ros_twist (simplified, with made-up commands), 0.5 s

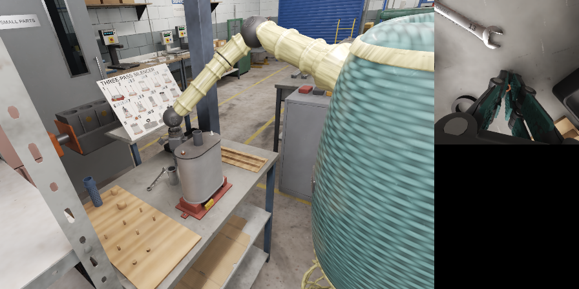R 762 -391 17, 0 0 -100, 25 -97 0, 8. Base. Camera 240 414 627, 32 -81 -49, -94 -33 -7

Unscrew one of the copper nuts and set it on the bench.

twist: {linear: {x: -0.001, y: 0.000, z: 0.002}, angular: {x: 0.00, y: 0.00, z: 0.00}}
gripper: {position: 0.035}
cmd_vel: {linear: {x: 0.000, y: 0.000}, angular: {z: 0.000}}
